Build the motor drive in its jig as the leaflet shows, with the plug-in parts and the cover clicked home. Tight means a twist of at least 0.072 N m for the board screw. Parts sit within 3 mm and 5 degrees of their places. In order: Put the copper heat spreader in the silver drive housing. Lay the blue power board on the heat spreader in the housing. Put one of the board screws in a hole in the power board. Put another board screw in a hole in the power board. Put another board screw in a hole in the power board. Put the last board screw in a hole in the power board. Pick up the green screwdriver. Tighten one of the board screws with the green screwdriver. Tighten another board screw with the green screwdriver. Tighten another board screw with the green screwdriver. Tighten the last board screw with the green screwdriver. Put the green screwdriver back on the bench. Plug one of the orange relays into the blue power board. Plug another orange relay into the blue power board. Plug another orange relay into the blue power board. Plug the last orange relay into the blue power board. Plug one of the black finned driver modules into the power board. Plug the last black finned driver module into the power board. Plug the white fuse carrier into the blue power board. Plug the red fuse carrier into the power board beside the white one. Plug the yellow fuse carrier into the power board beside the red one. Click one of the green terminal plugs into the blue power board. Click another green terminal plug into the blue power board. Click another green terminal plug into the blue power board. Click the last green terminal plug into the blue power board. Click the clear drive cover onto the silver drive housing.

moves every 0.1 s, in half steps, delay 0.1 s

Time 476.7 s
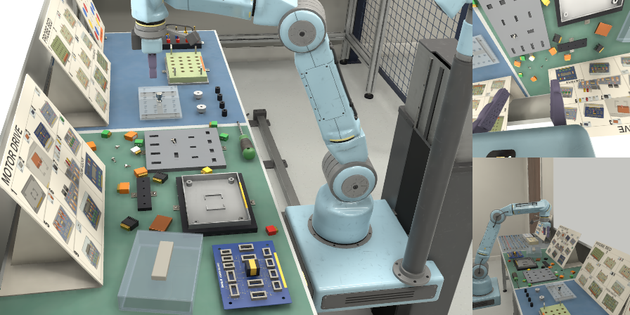C533 R460646558499600500515500401072e540611551

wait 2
R502502499501498502500
R507518486501488502500
R511540463500476500470
R513560443500464500500
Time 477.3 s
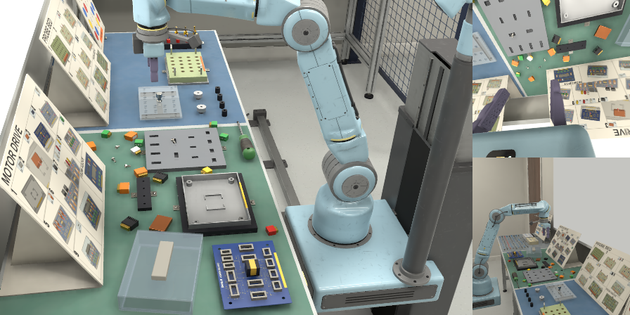C533 R461649555499600501521501402070e541610551

R516574429500456500500
R519580421500452500500
R518584419500450500500
R519582421500452500500
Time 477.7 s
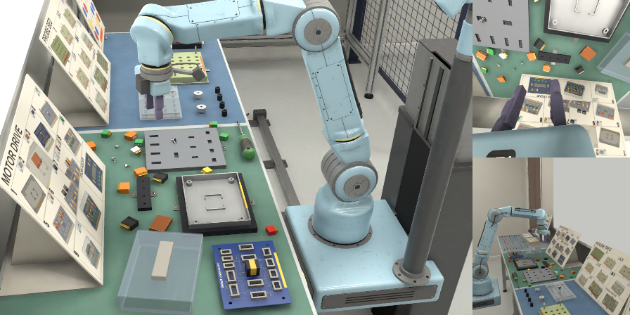C533 R464665539499600500553501415042e545609548

R519582421500452500500
R519584421500450500500
R519584421500450500500
R518580423500454500500
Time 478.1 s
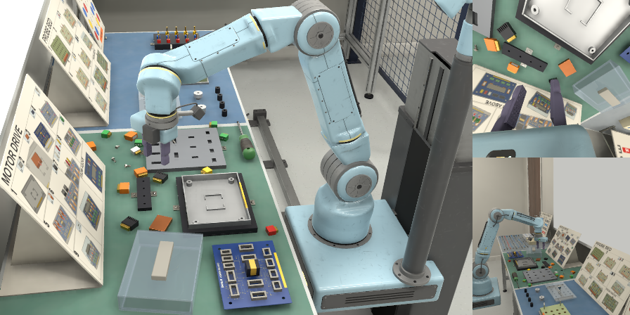C533 R468684522499600500581501441042e544610544

R516572429500458500500
R513560443498464501500
R509544464498478501500
R506528482501488502500
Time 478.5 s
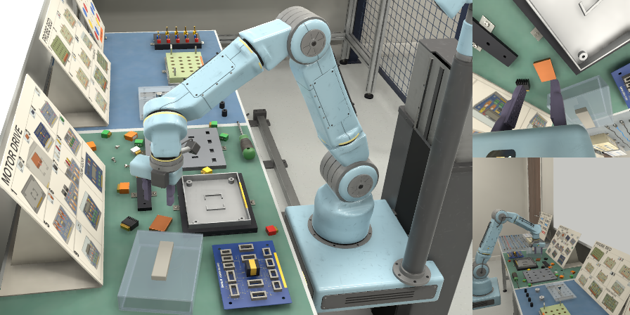C533 R471699508499600500594500467042e538613539

R501520493
R499512498
hold
hold
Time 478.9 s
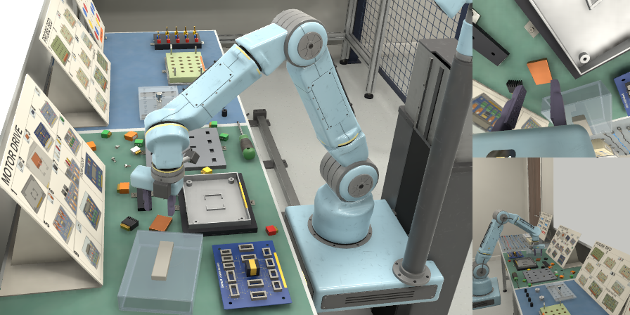C533 R471703506499600501596501471042e536614538

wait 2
R500504500497500499500
R502510499
R502520499
R502528499
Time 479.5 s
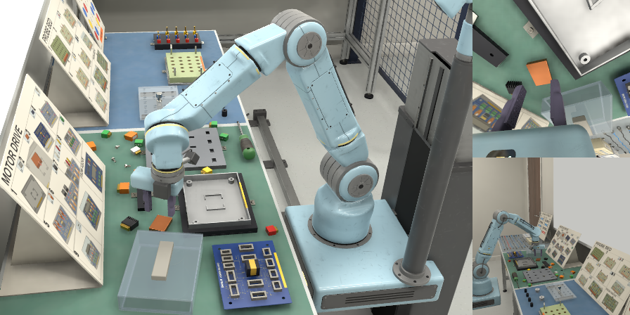C533 R471704506499600499595501470042e536614538

R500534500
R500534500
R500526500
R499516503
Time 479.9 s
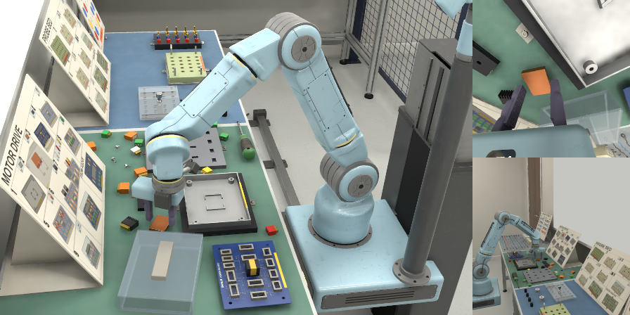C533 R471711506499600499596500470042e533615537

hold
R496502502
hold
hold
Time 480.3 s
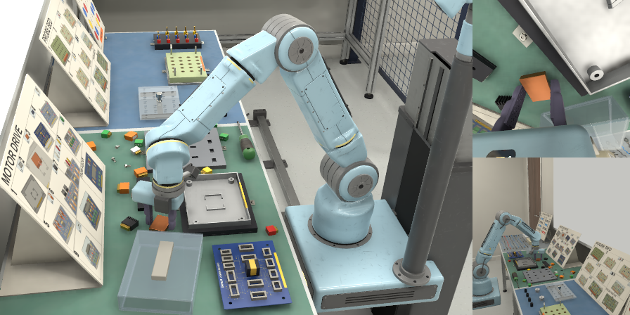C533 R471713507499600499596501470042e532616537

R500498500500500500460
R500498500500500500460
R500500500500500500460
R500500500500500500464
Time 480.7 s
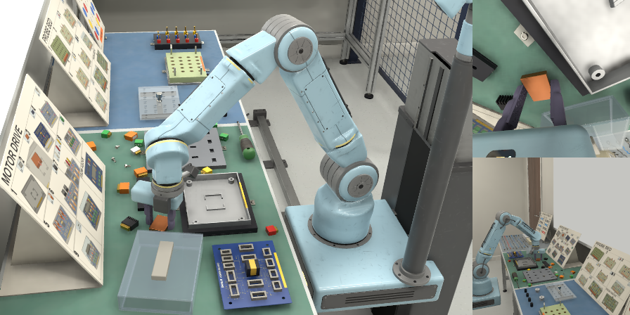C533 R471713507499600499596500470040e532616537

hold
hold
hold
hold
R500494500
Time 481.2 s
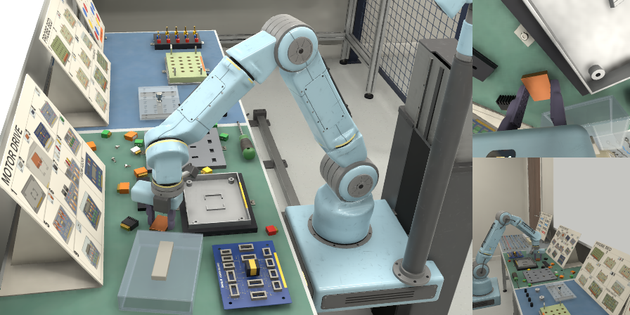C533 R471713507499600499596500470035e532616537

R500486500
R503466501
R507454506500496500500
R525456520500488500500
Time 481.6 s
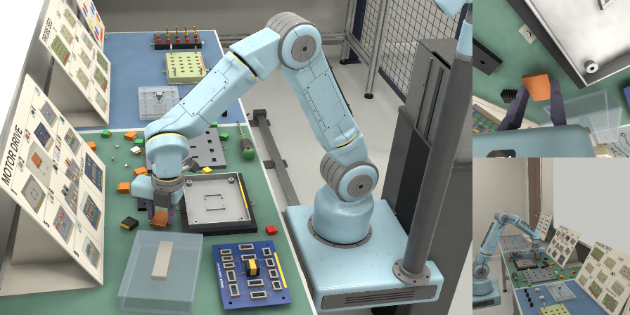C533 R471707507499600499596501471035e534615538

R547466535500480500500
R574478554500470500500
R588492567500460500500
R592498570500458500500
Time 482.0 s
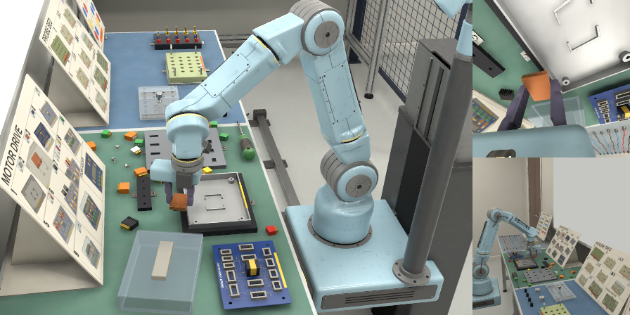C533 R481702514499600499599501485035e545609543

R584500563500464500500
R559508543500474500500
R531518524499486498500
R511522511501494497500
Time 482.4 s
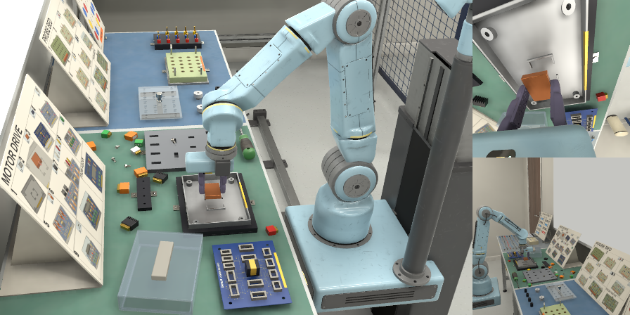C533 R499703527499600499599501513035e562605549

R503518503
R500510500
hold
hold
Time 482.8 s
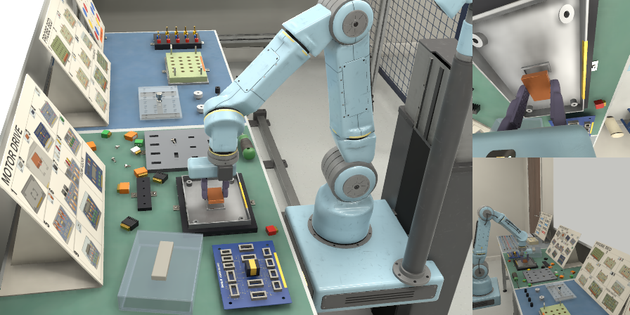C533 R500706528500600499599500514035e561605549

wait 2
R499504498497500497500
R499508498494500492500
R500508500495500489500
R502506499495500489500
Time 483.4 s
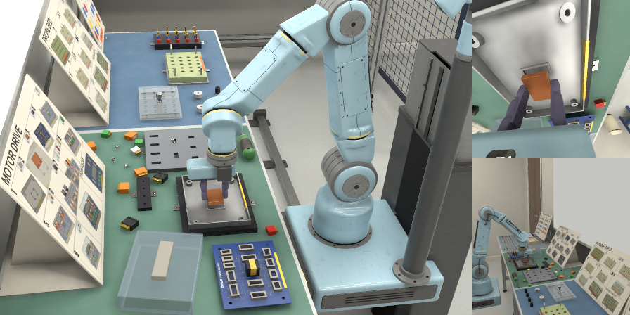C533 R500707528503600497599497514035e559605549

R502506499497500493500
R500504500
R499500503
R495500504
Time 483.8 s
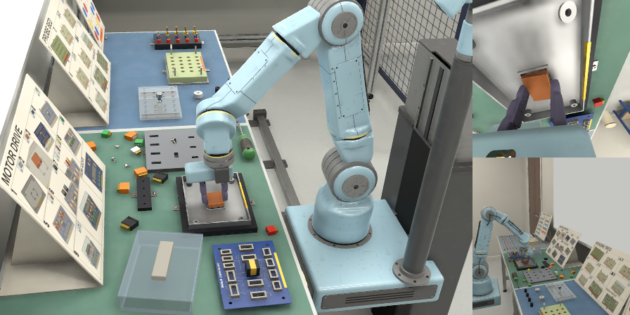C533 R500709528509599495599492514035e556606549

hold
R496500502
R498500501502500504500
R498504501506500508500
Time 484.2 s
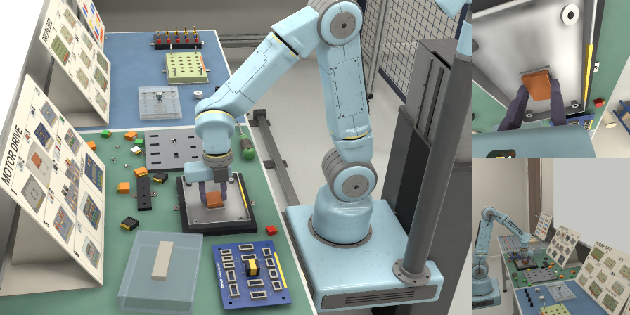C533 R500709528509599495599492514035e555606549

R500506500507500512500
R500508500505500513500
R502506499504500509500
R501504497
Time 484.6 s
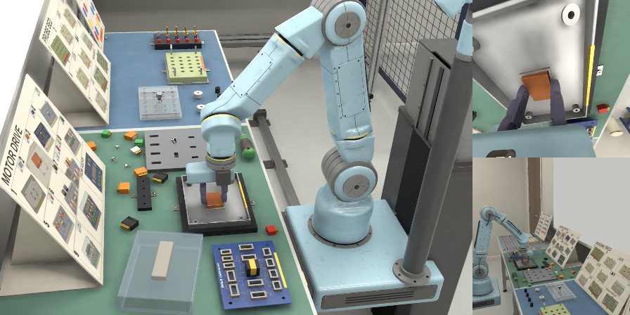C533 R500710528501600499599499514035e557606549

hold
hold
hold
R502502499500500500510
R502502499500500500507
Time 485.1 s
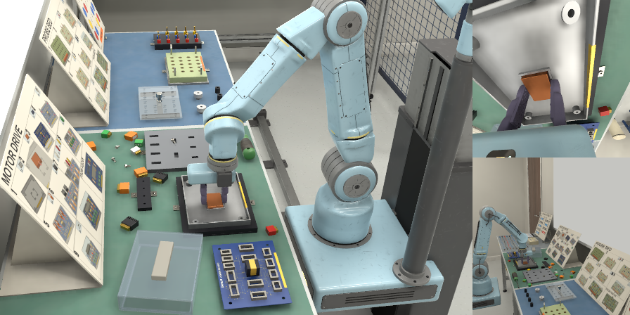C533 R500710528500600500599500514035e558606548

hold
hold
hold
hold
R501494502
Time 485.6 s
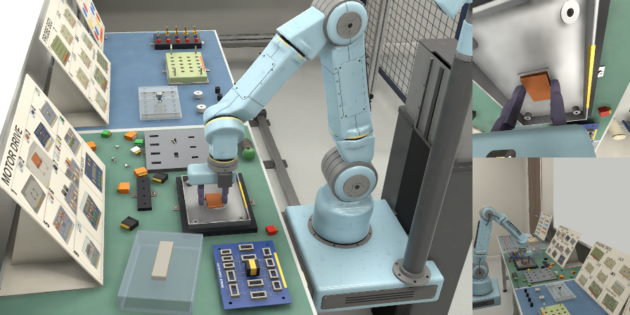C533 R500711528500600500599500514042e558606548

R500486500
R503474497
R507464491
R514466470
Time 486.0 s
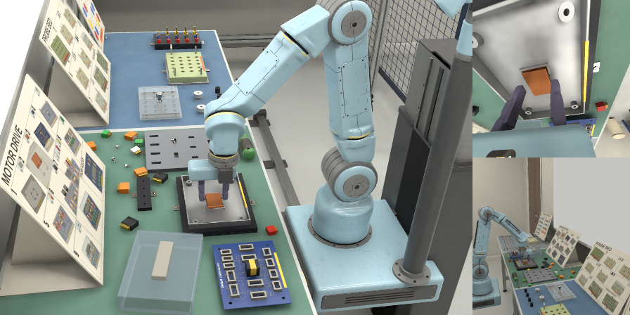C533 R500708528500600500599500514042e560605549

R521476446500500500493
R529482419
R533484402
R535486390
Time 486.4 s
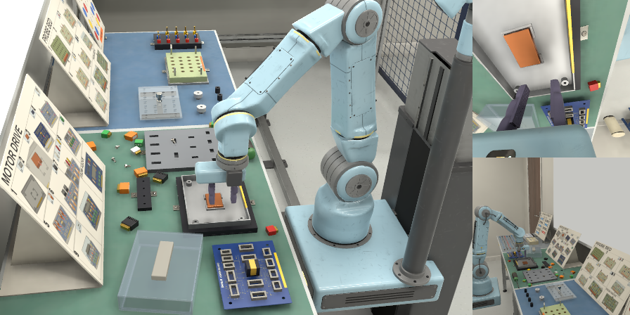C533 R505701513499600500599501514035e565605548

R538486389
R538486389
R539486391
R537486396
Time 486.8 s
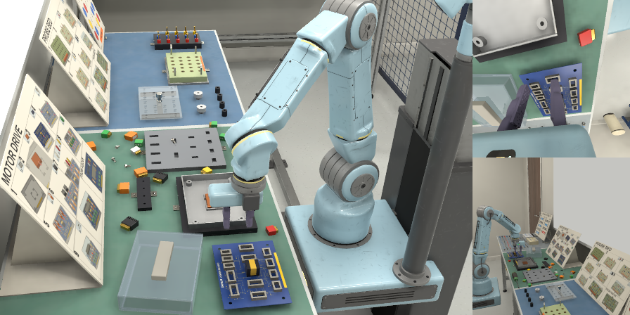C533 R512698492499600500599501514035e561606542

R532488409
R524494432
R514502460
R507508480
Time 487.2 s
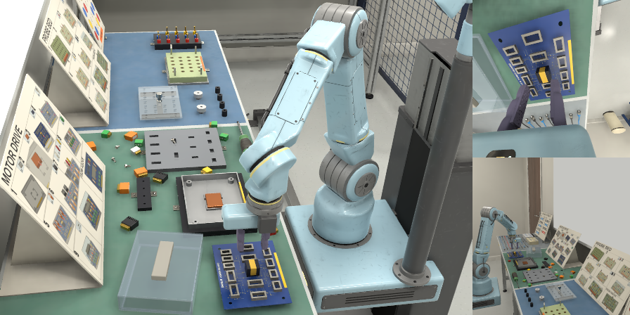C533 R520696471499600500599501514035e556608535

R501514493
hold
hold
hold
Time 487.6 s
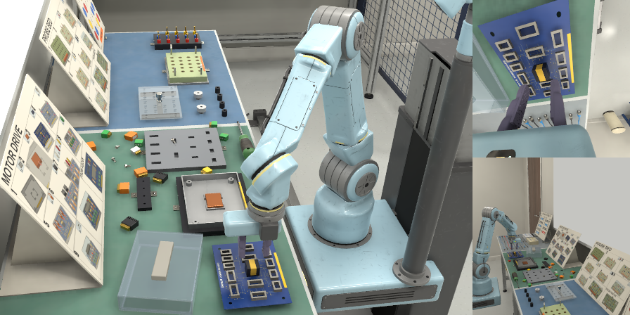C533 R520698470500600500599501514035e555608533

hold
hold
R501512502
R499524503500498500500
R498532501
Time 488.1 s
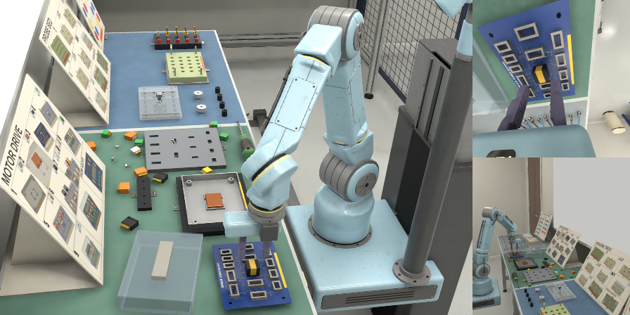C533 R520699470499600500599501514035e554608533

R498534501
R498530501
R497524499
R497514499
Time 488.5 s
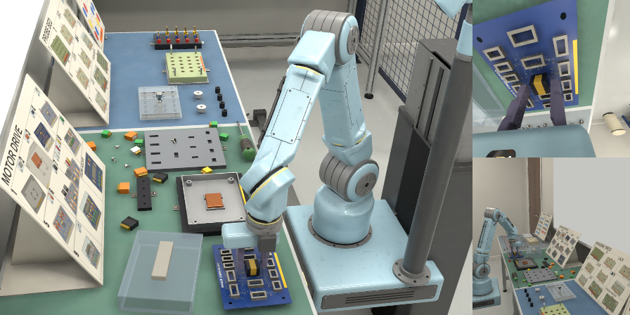C533 R519706470500600500599501515035e551610530

R496506500
hold
hold
R500498500500500500465
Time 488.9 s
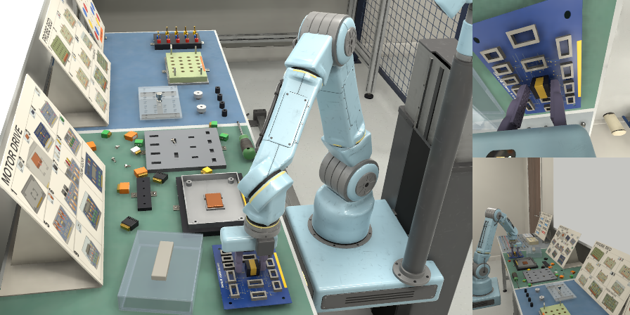C533 R519708470500600500599500515035e550610530

hold
hold
hold
hold
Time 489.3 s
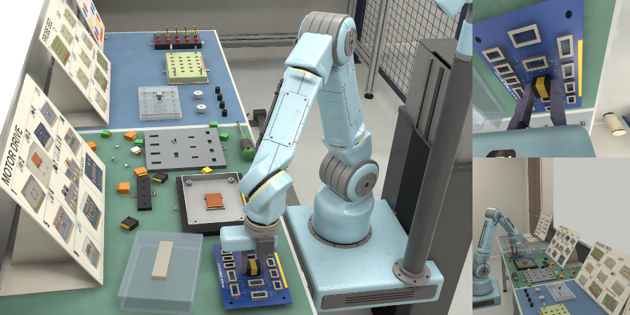C533 R519707470500600500599500515026e550610530

hold
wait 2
R500496500
R500486500
R498468501
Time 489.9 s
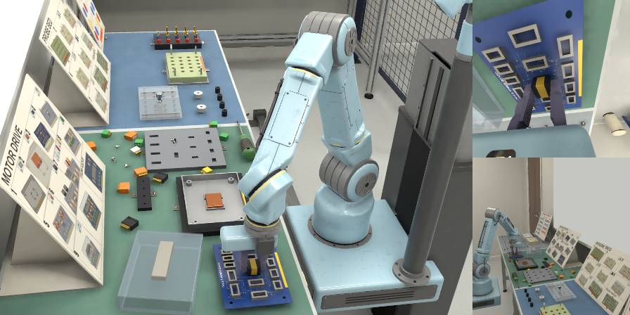C533 R519707470500600500599500515025e550610530

R498456505
R491456525
R483462548
R473478576
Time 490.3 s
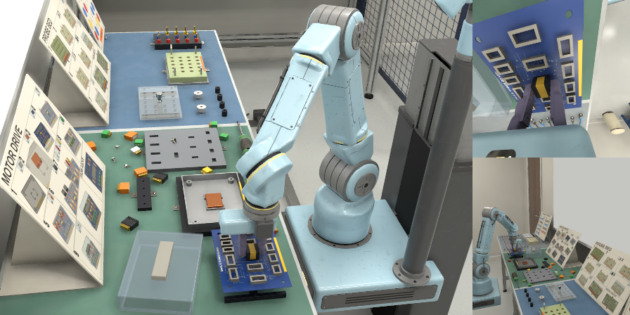C533 R517698474499600499599501515025e554608534

R466492601
R462498613
R460498614
R459500616
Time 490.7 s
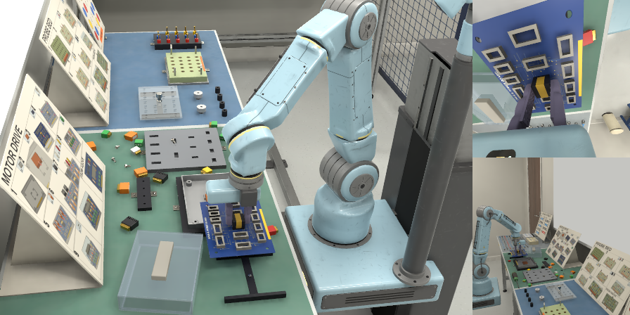C533 R510696496500600499599500515025e562605543

R461500616
R463498609
R469500593
R478506567
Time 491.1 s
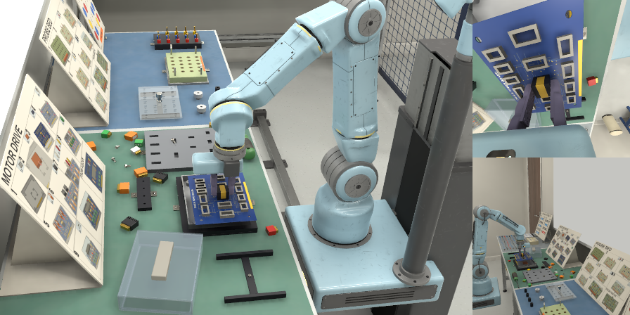C533 R503696517500600499599500515025e566604548

R486512540
R493516516
R498516505
R500510500
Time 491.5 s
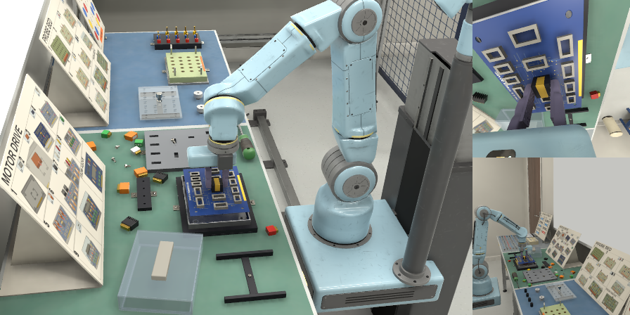C533 R500699528500600500599500515025e565604550

hold
hold
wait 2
R500504500501500502500
R498510501502500504500
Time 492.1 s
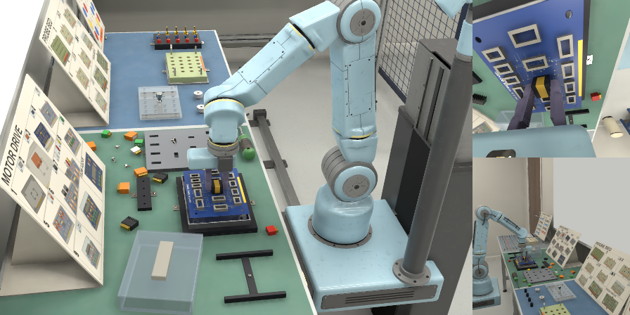C533 R500700528500600500599501515025e565605550

R498512501502500504500
R498512501502500504500
R500508500502500504500
R500506500
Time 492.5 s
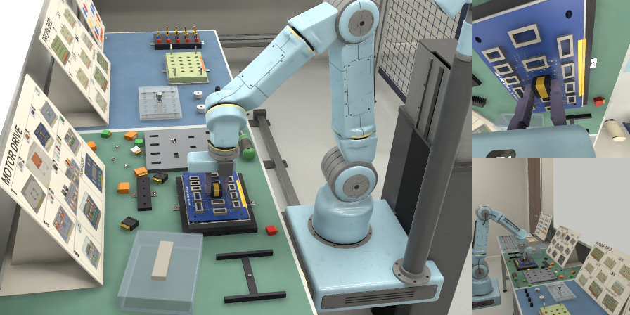C533 R499703528497600501599503515025e564605549

R504502498
hold
R503498497
R503500497
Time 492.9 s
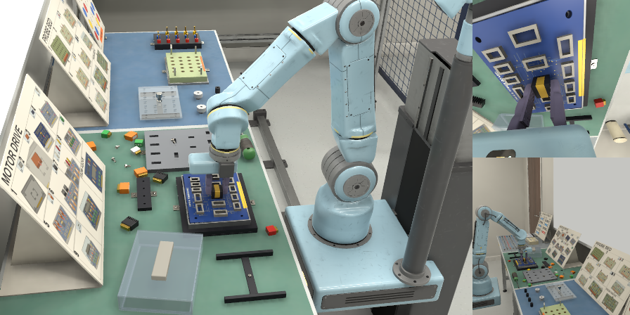C533 R500704528496600501599504515025e564605549

R504502498499500498500
R502502499498500496500
R500506500498500494500
R500508500498500494500
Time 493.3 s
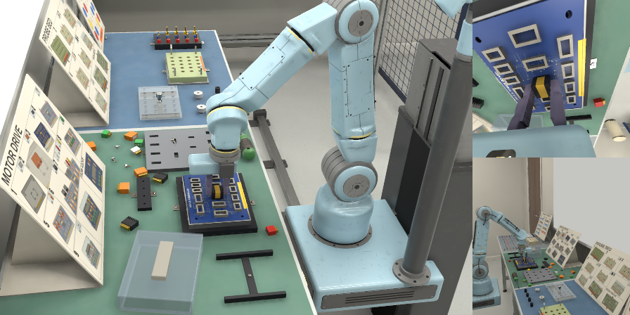C533 R500704528498600501599502515025e563605549

R498508501
R498506501
R498504501
hold
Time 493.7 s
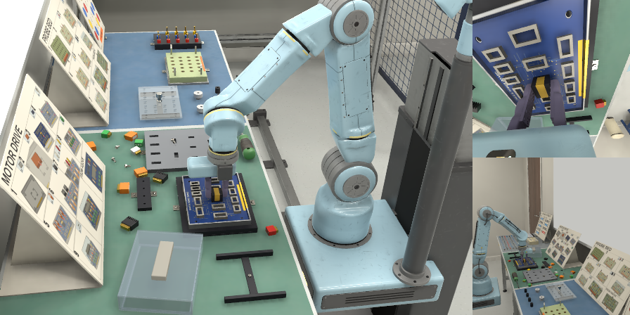C533 R500706528500600500599500515025e561605549

hold
R501502502500500500510
R500502500500500500507
hold
R500502500
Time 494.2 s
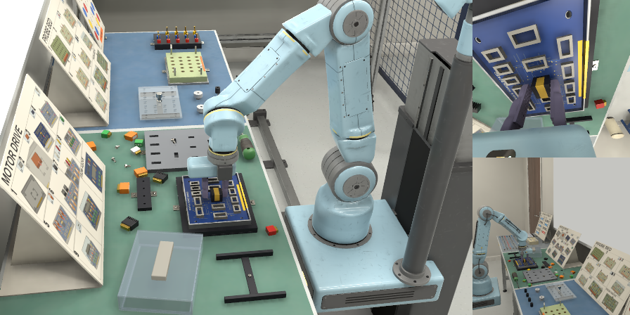C533 R500706528500600500599500515032e561605549

hold
hold
hold
R500494500
R500486500
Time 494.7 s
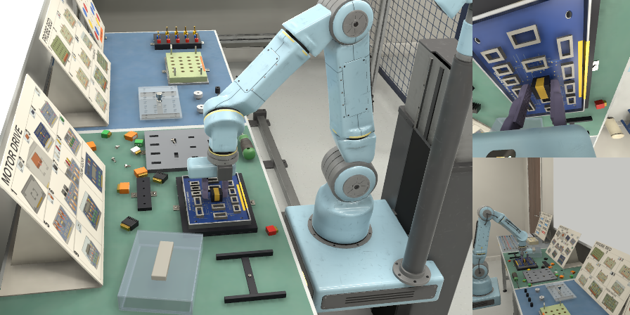C533 R500706528500600500599500515032e561605549

R503474501
R504466500
R503470501
R500482500
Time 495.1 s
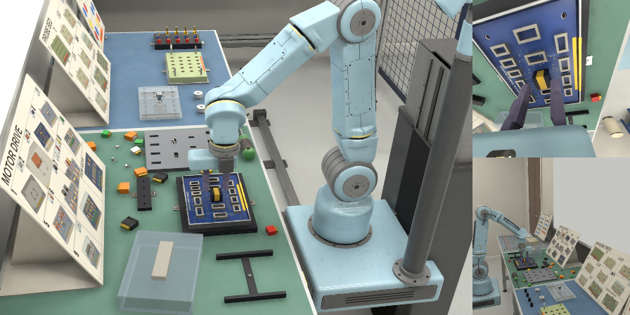C533 R500700528499600500599501515032e565605550

R500492500
hold
hold
hold
R500496500
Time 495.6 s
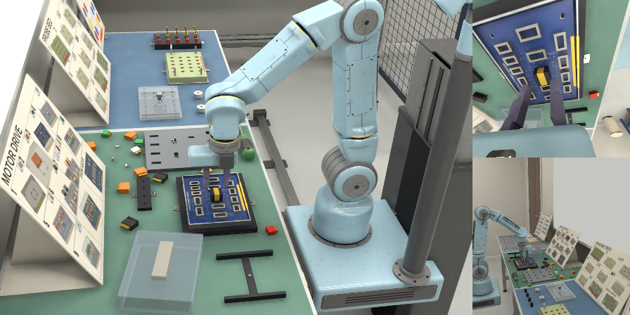C533 R500698528500600500599500515032e566604550

R500484500e500486500
R500470500e497468499
R500456500e500456500
R500448500e504456500
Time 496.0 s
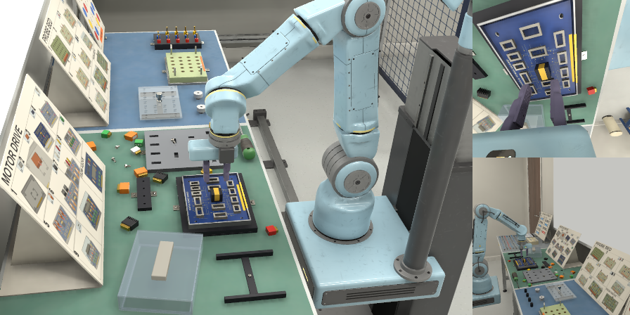C533 R500694528500600500599500515032e566601550

R500448500e504458500
R500460500e500460500
R500462500e498460501
R500460500e498458501
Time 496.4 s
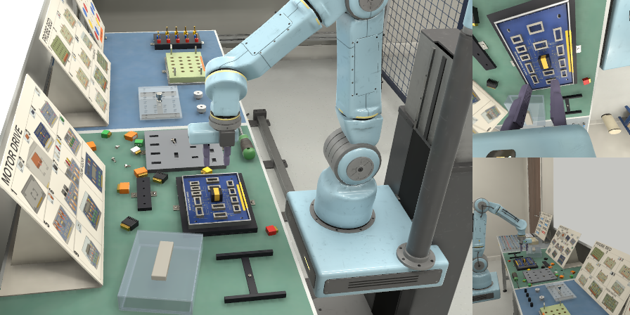C533 R500683528500600500599500515032e567592550

R500458500e500458500
R500462500e497458499
R500472500e493460499
R500486500e493474499
